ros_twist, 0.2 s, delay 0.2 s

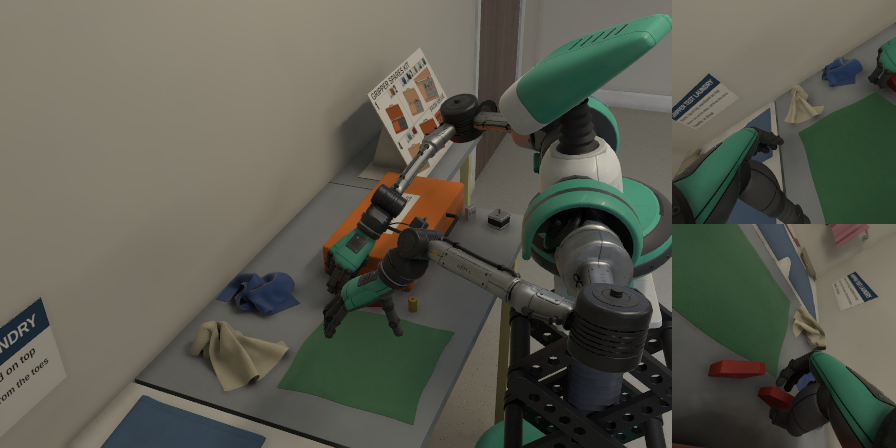R 529 -21 833, 34 -13 -93, 42 91 3, 28, tips 15 25 125, 24 68 126, 6 68 125, -10 40 62, -22 40 57. L 413 301 982, 0 0 -100, -100 2 0, 96, tips 15 12 123, 21 -106 124, 4 -106 125, -13 -107 122, -28 -104 102. Base. Camera 183 1346 1838, 21 -83 -51, -98 -21 -6

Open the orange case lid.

right_twist: {linear: {x: -0.002, y: -0.001, z: 0.018}, angular: {x: 0.00, y: 0.00, z: 0.00}}
right_gripper: {position: 0.029}
right_thumb: {thumb_x: 0.000, thumb_y: 0.000, thumb_z: 0.000}
right_index: {index_x: 0.000, index_y: 0.000, index_z: 0.000}
right_middle: {middle_x: 0.000, middle_y: 0.000, middle_z: 0.000}
right_ring: {ring_x: 0.000, ring_y: 0.000, ring_z: 0.000}
right_little: {little_x: 0.000, little_y: 0.000, little_z: 0.000}
left_twist: {linear: {x: 0.000, y: 0.000, z: 0.000}, angular: {x: 0.00, y: 0.00, z: 0.00}}
left_gripper: {position: 0.096}
left_thumb: {thumb_x: 0.000, thumb_y: 0.000, thumb_z: 0.000}
left_index: {index_x: 0.000, index_y: 0.000, index_z: 0.000}
left_middle: {middle_x: 0.000, middle_y: 0.000, middle_z: 0.000}
left_ring: {ring_x: 0.000, ring_y: 0.000, ring_z: 0.000}
left_little: {little_x: 0.000, little_y: 0.000, little_z: 0.000}
cmd_vel: {linear: {x: 0.000, y: 0.000}, angular: {z: 0.00}}
